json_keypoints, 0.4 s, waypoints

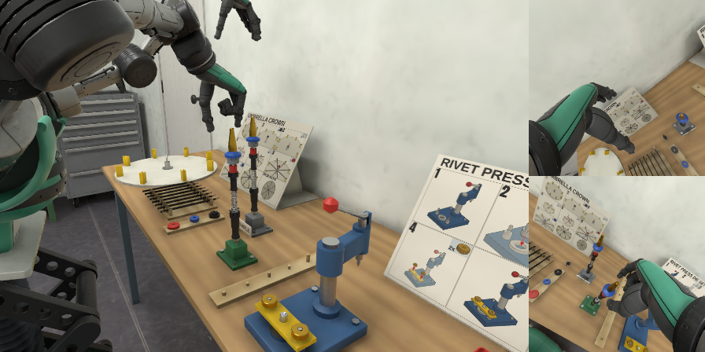R 450 -86 340, -3 16 -99, 98 21 0, 28, tips 15 24 125, 15 92 126, 6 43 74, -10 41 66, -21 39 60. L 598 159 535, 0 0 -100, -100 0 0, 96, tips 15 12 123, 21 -106 124, 4 -106 125, -13 -107 122, -28 -104 102. Base. Camera 210 -780 468, 42 85 -32, 90 -45 -1
{"right": {"points": [453.4, -105.5, 458.6, 425.9, -90.8, 340.3, 473.3, -80.8, 340.4], "thumb": [14.8, 24.1, 124.7], "index": [14.6, 91.6, 125.5], "middle": [6.4, 43.3, 73.9], "ring": [-9.5, 40.6, 65.9], "little": [-21.0, 38.8, 59.6]}, "left": {"points": [597.7, 159.4, 654.8, 539.9, 159.1, 534.7, 655.9, 159.1, 534.8], "thumb": [15.0, 12.0, 123.1], "index": [21.1, -105.6, 124.2], "middle": [4.0, -106.2, 125.3], "ring": [-12.6, -106.9, 121.5], "little": [-28.1, -104.4, 102.2]}, "base": [0.0, 0.0, 0.000]}

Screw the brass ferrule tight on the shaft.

{"right": {"points": [479.4, -104.0, 470.2, 456.4, -87.9, 352.0, 493.4, -80.2, 351.9], "thumb": [14.7, 24.2, 124.7], "index": [14.4, 70.0, 125.3], "middle": [6.4, 43.3, 74.0], "ring": [-9.6, 40.6, 65.7], "little": [-20.8, 38.8, 59.5]}, "left": {"points": [599.4, 156.9, 653.8, 541.4, 156.9, 533.8, 657.4, 156.8, 533.8]}, "base": [-0.1, -0.5, -0.001]}
